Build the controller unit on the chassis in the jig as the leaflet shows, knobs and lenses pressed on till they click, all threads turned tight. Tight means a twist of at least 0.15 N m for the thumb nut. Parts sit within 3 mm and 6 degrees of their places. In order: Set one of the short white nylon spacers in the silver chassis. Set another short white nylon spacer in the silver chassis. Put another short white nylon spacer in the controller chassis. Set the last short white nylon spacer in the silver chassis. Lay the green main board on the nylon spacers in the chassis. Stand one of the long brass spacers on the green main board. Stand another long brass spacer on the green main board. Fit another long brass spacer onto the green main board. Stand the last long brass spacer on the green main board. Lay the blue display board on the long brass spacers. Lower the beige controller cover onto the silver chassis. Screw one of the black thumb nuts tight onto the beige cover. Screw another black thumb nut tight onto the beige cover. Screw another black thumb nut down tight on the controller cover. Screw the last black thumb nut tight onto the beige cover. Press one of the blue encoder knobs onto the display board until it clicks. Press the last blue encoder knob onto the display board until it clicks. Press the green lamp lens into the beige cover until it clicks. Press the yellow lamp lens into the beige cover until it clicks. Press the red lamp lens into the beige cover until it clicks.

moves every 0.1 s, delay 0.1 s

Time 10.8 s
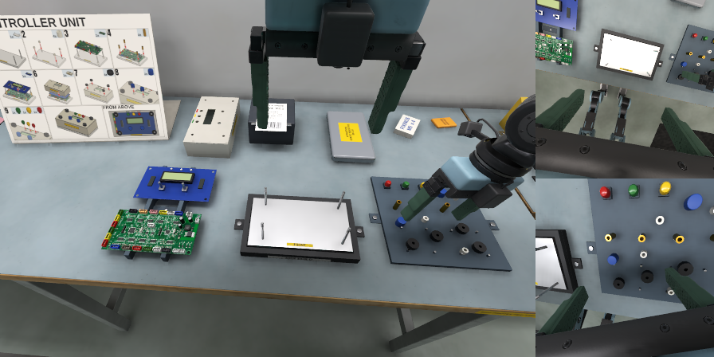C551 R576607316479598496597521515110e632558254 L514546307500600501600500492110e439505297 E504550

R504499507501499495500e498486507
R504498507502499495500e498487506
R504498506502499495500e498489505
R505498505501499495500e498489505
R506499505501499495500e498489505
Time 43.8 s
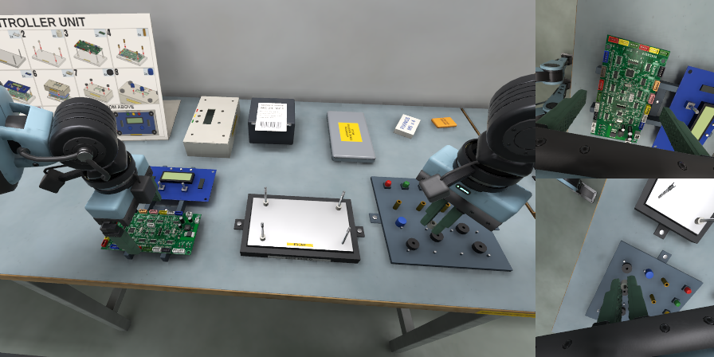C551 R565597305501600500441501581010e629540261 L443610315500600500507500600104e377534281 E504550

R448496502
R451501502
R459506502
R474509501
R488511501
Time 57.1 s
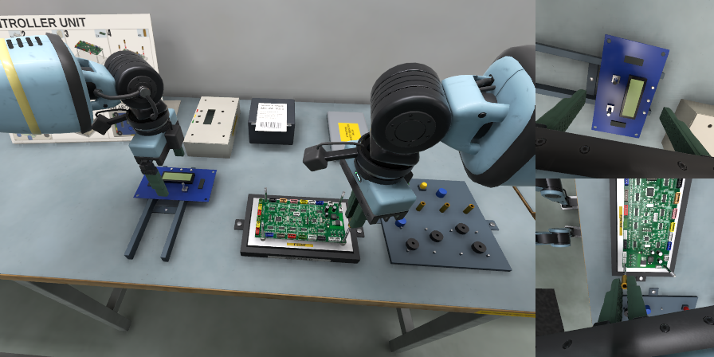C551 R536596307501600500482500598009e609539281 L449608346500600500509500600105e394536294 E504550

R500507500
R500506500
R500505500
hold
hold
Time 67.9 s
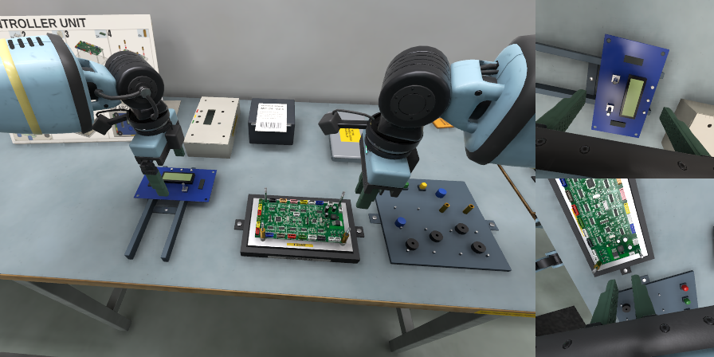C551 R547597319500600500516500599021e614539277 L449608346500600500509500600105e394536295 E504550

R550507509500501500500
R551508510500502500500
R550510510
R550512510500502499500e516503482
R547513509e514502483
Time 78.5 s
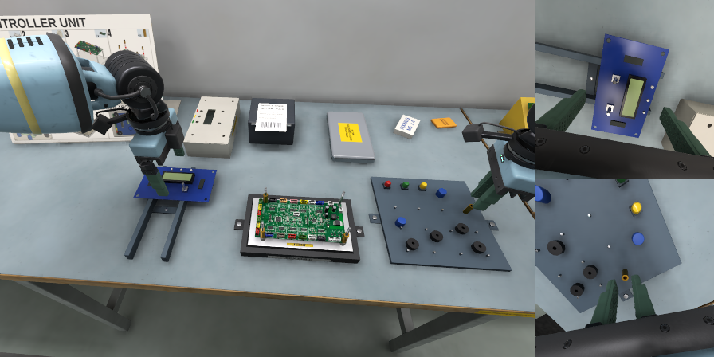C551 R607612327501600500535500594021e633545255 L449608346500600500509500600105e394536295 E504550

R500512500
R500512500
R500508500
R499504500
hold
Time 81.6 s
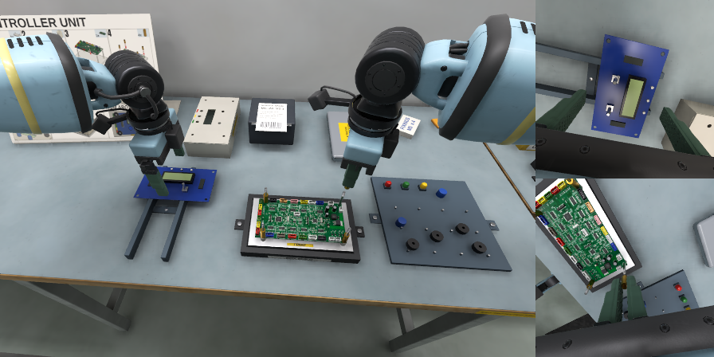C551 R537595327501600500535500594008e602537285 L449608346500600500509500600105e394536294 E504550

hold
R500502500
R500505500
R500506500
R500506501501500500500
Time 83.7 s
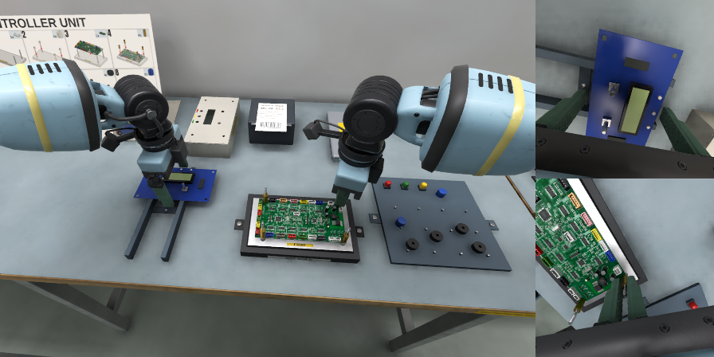C551 R537610327501600501535499594008e602545286 L449618346502600501508499600105e394541295 E504550

hold
hold
R500499500 L500499500500500500492
R500493500e500493500 L500493500500500500492
R500486500e502489499 L502485500
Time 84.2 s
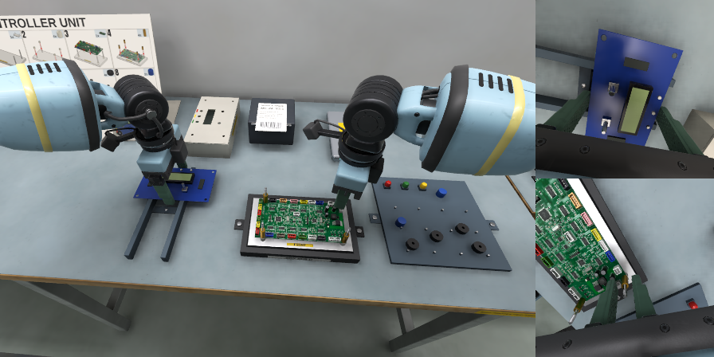C551 R537609327501600501535499594021e602544285 L449617346502600501508499600093e394540295 E504550

R502475499e503486498 L510474497e502484501
R508467497500500500509e508484495 L519468492
R523468492e519485488 L531467489
R538476487499500500511e531489479 L541473485
R547484484e539494471 L547479482
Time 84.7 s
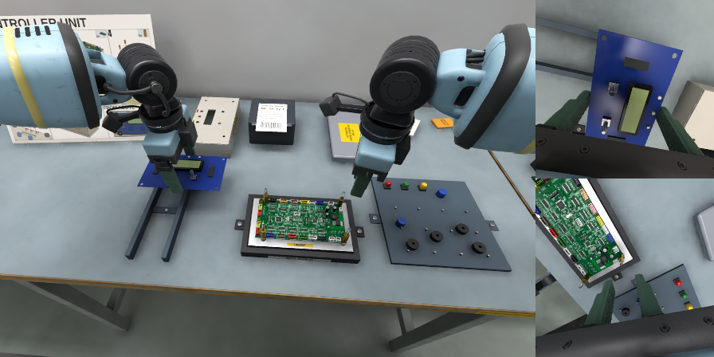C551 R544595324501600501535499594037e607537283 L460603342502600501508499600093e397533296 E504550

R549489484500500501508e539496467 L549482483
R550495483 L550488481
R550499483499500500507 L550490481
R546504484 L550492482
R541508486 L550495482e539494508
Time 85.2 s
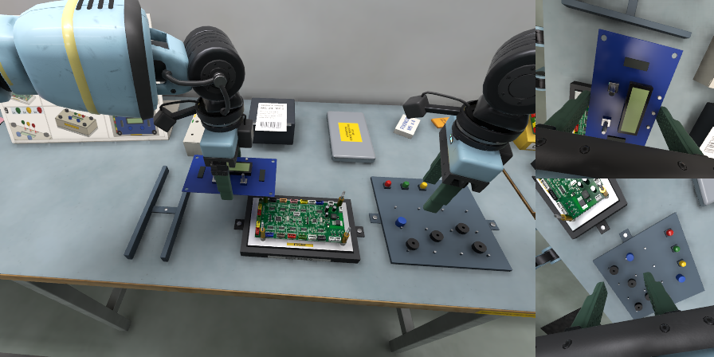C551 R571591315500600500535500594053e627536264 L486595331501600501508499600093e413527301 E504550

R528510491 L551498481e541495506
R514510495 L550500481
R505507498 L546505483
R501502500500500500503 L540508485
L525510490
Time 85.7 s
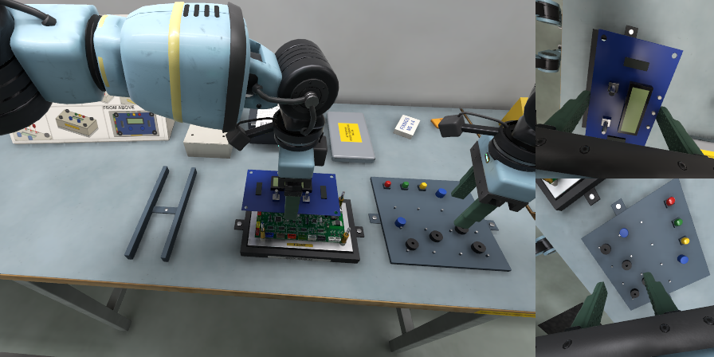C551 R582596311500600500535500594053e634539254 L513596321501600500508499600093e436527304 E504550

L511510496
L503507499
hold
hold
hold
hold
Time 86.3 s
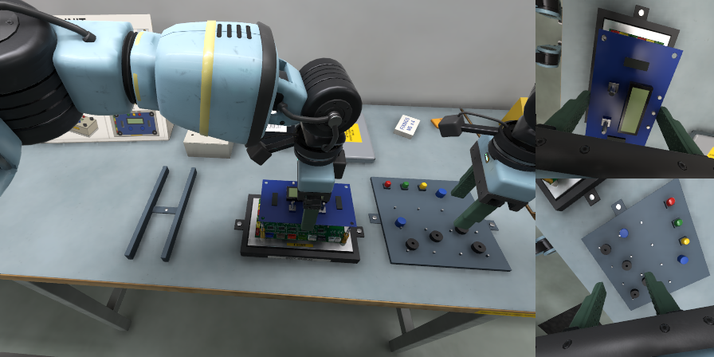C551 R582596312500600500535500594056e634539254 L518599319501600501508499600093e443530305 E504550

hold
L500503500
L499506499
L499508499
L500508500500499499500
L500507500
L499505500
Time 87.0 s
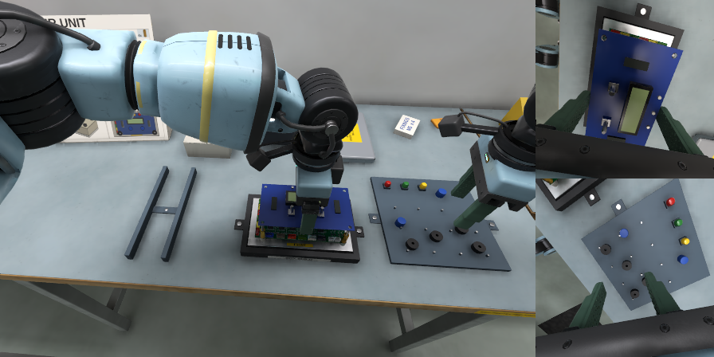C551 R582596312500600500535500594056e634539254 L518602319502600500507499600093e443531305 E504550

L500503500
hold
hold
hold
L500502500500500501500
L500505500
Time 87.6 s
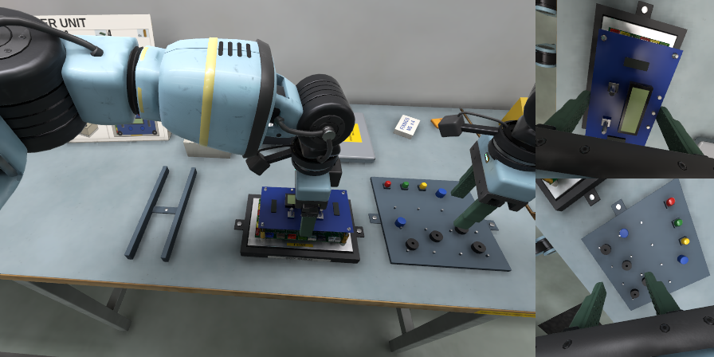C551 R582596312500600500535500594056e634539254 L518604319502600500507499600093e443532305 E504550

L500507500501501501500
L500506500
hold
L501501500
hold
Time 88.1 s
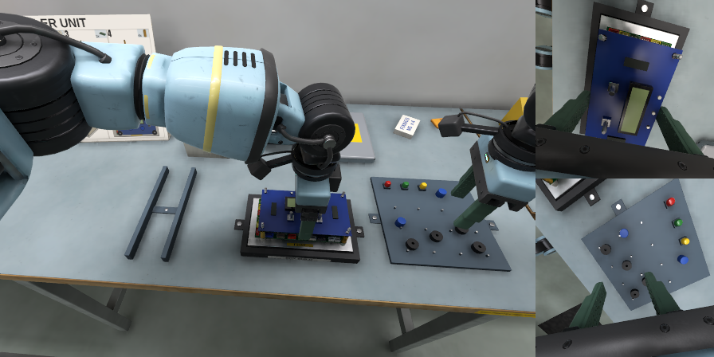C551 R582596312500600500535500594056e634539254 L518607319501600501508499600093e444534305 E504550

L500500500
hold
L500502500
L499505500500499500513
hold
L500501500
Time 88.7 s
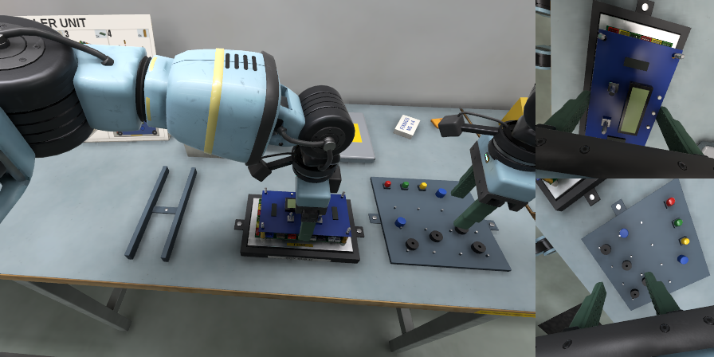C551 R582596312500600500535500594056e634539254 L518608319501600501507499600096e444534305 E504550

hold
R500499500 L500499499
R499496501500499500500 L500494499
R496493502500497500500 L500488500
R490491504500492500500 L499480501
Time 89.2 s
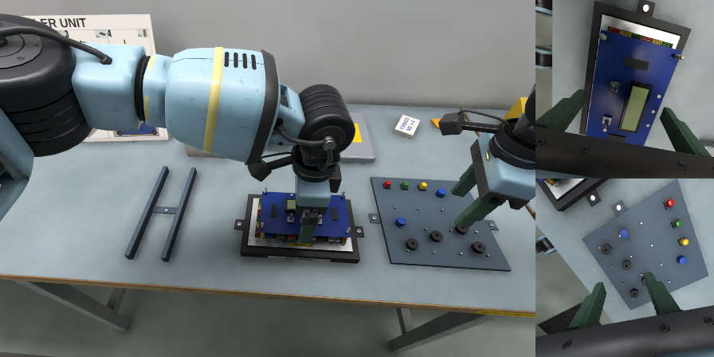C551 R581595312500600500534500594056e633539254 L518606318501600501507499600106e444534305 E504550

R484489506500487499500 L498473500500498500492e496483498
R476490509500485499500e486493520 L493475498499493500500e492482498
R470492512500483500500e482492524 L487480497499488500489
R467494514500482500500 L480484495500485500500
R465496514500482500500 L475487493500483500491
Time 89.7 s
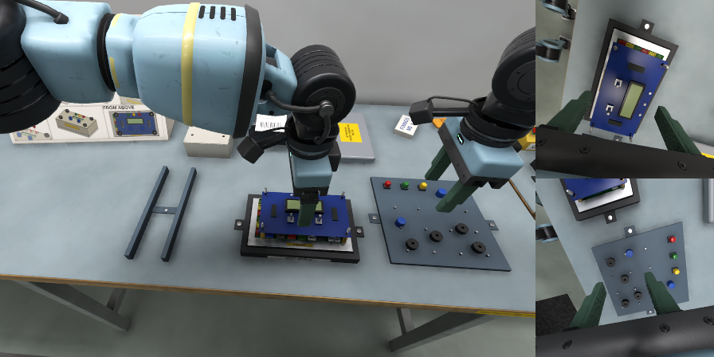C551 R569589317501600500508500600056e627536263 L514594317501600501494499600090e440526304 E504550

R464497514501482500500 L473490493500483499500
R463499515501482500500 L472493493499482500491
R463501515500483500500 L472496492499482500500
R464502515500482500500e470498523 L472498492500483500491e473492494
R465503514500482500500e470497520 L472501492500483500500e475493493
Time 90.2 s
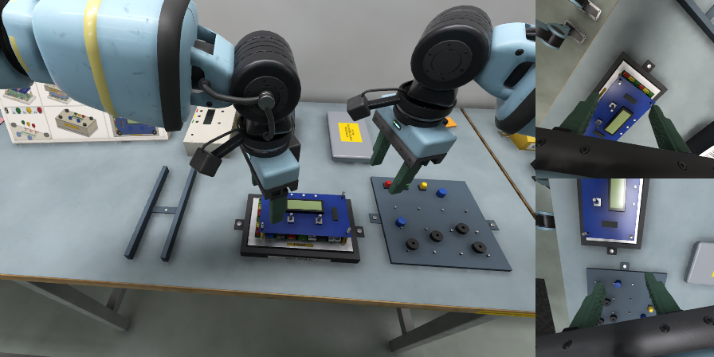C551 R549589325501600500474501596056e613535278 L499590313502600501461500592065e424521302 E504550

R465503514501482500500 L474502492499483500494e476495493
R466506513501482500500 L478505494499484500500
R469507513500483500500 L484506496500487500500
R475508511500485500500 L490507498500492500500
R482508508501487500500 L495507499499496500500
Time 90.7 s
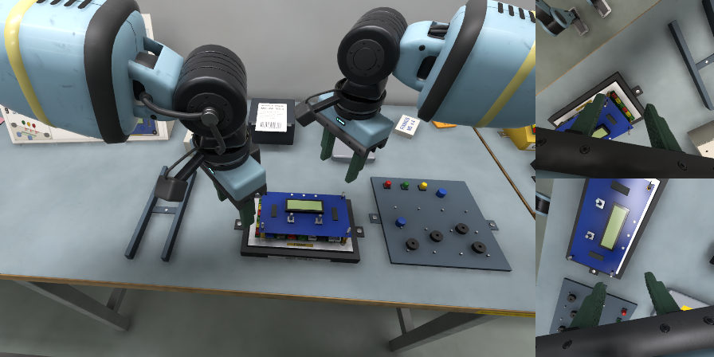C551 R531592332502600500443501582056e596536288 L487592310502600501437500577057e412519299 E504550

R489508504501492501500 L498505499
R495508502500496500500
R498505501
hold
hold
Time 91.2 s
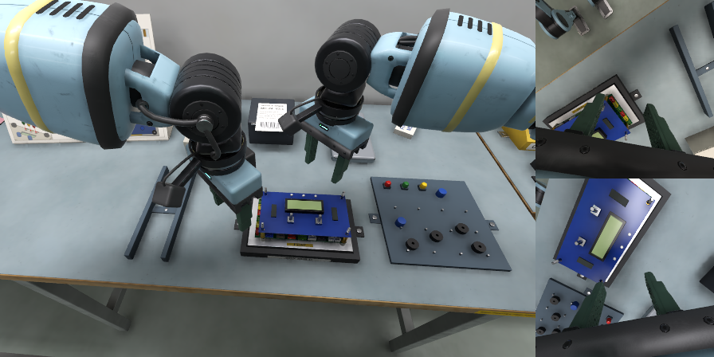C551 R526595334502600501434501575056e590539291 L486594310502600500435501576057e411520299 E504550

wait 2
B505503500
B514509500
B523516500
B532521500
B539526500
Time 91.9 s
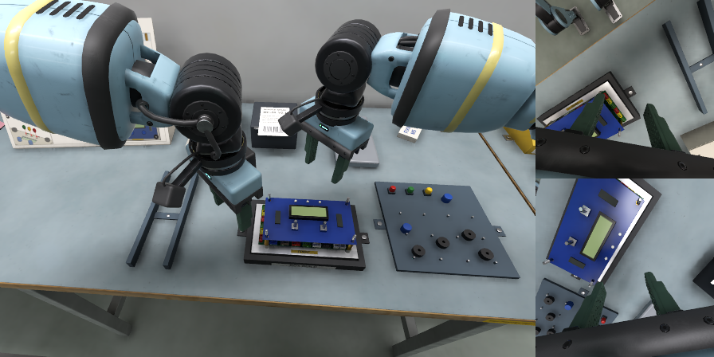C551 R526595334501600501434500575056e590539291 L486594310501600501435501576057e411520300 E504550

L500500501 B545529500
B549532500
B551533500
B551534500
B551534500
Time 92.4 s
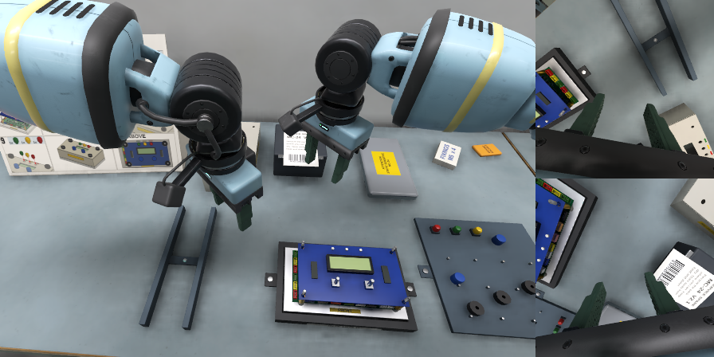C551 R526595334501600501434500575056e590539291 L486594310502600500435501576057e411520299 E504550

B547531500
B543528500
R501499499 B537524500
B529519500
B520513500
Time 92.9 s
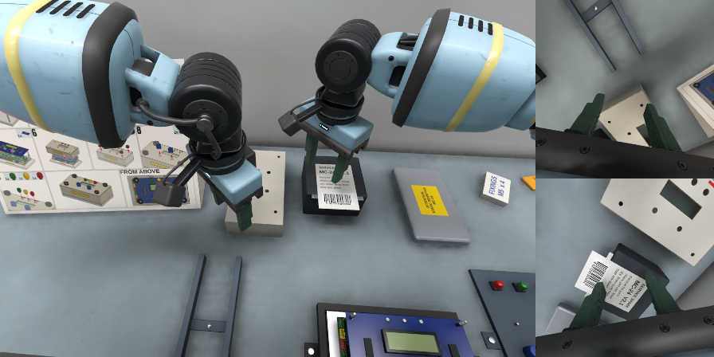C551 R527595334502600500434501575056e590539290 L486594310502600500435501576057e411520298 E504550

B511507500
hold
hold
hold
hold
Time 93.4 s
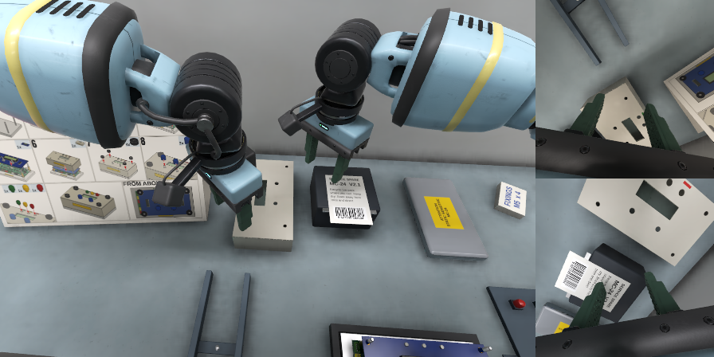C551 R526595334502600501434501575056e590539291 L486594310502600500435501576057e411520299 E504550

hold
hold
hold
R497500504 L500506499
R493501510 L500513499
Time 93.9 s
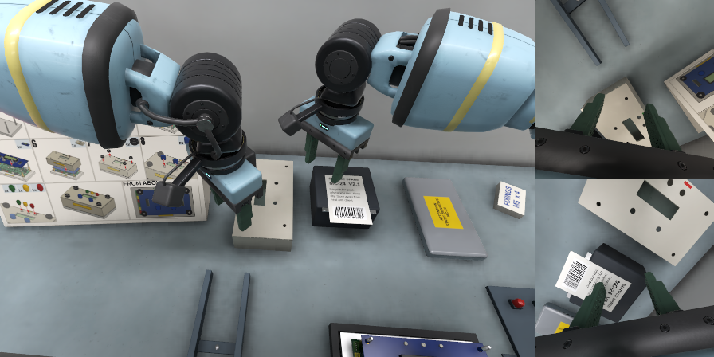C551 R526595334501600501434500575056e589539291 L486594310502600500435501576057e411520299 E504550

R488504518 L499518499
R483506525 L499521499501500500500
R480508529 L499523499
R480511529500500500500 L500522499
R482517526 L500522499
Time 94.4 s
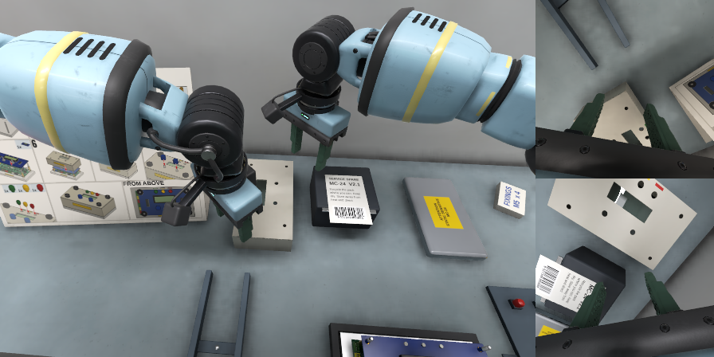C551 R519597345502600500434501575056e577541294 L486603309502600501435500576057e412525301 E504550

R486522520 L500521499
R492523512 L500519499e506506503
R498521504e493509500 L500515500e505504502
R501520501e498506499 L500507500e502504500
R500517501 L501501501501500500500e500500500
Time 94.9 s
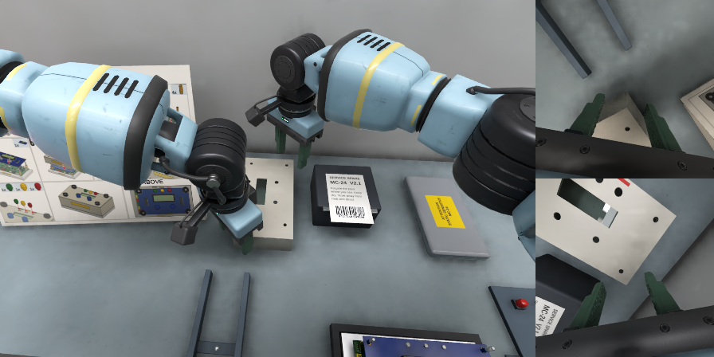C551 R513608353502600500434502575056e563547296 L486614309501600501435500576057e414529302 E504550

R499519498 Le502503501
R500511500
R501508500
L500498500
hold
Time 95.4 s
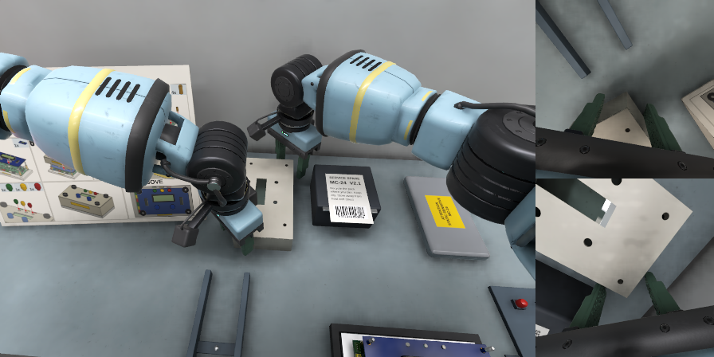C551 R513615354501600500434501575056e563550295 L486614309501600502435500576057e414529302 E504550

R499500500500500500472 L499500500500500500471
L500500500
hold
hold
R499500498499500501497 L501500502500500500492
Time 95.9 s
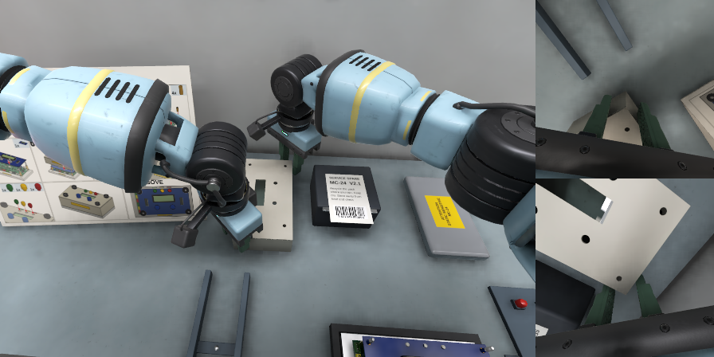C551 R513615354502600501434501575029e563550295 L485614308501600501435500576033e414529302 E504550

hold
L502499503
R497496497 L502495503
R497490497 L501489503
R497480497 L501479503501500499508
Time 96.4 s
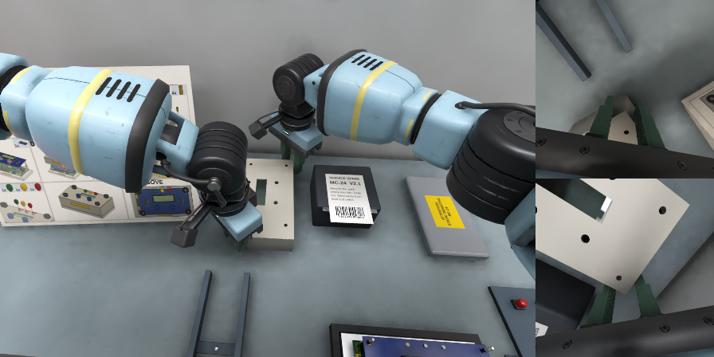C551 R514614354501600500435501576029e563550295 L485613308500600500435500576029e414529302 E504550

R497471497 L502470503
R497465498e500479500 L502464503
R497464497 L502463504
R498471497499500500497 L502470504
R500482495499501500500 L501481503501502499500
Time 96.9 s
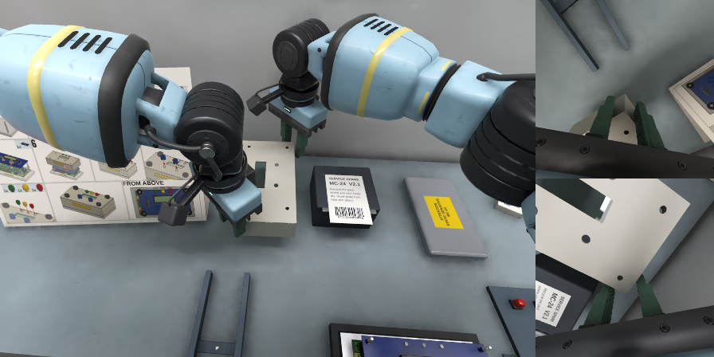C551 R514600355501600501435500576033e564542296 L485599308501600501435500576029e412522300 E504550

R503488494499504501500 L499487505501505499500
R506492491499507501500 L497491507501508500500
R509494488499511500500 L496493508501511500500
R512494484499514500500 L496493509501514499500
R514494481499517501500 L496493510501517499500
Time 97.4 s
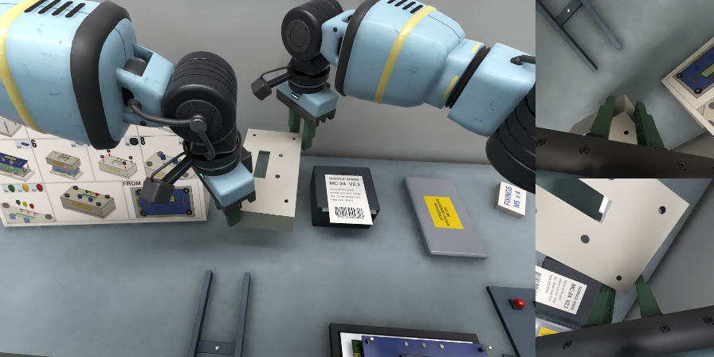C551 R519593351502600500447501585029e573539295 L483592310500600500448500586028e408520298 E504550

R514495480499517501500e530494493 L498494511501518499500
R514496478499517501500 L500495511501518500500
R513496478499517501500 L501495511501517500500
R512497477499517501500 L502496512501517499500e502498500
R511497476499517501500 L504497512501518499500e503499501
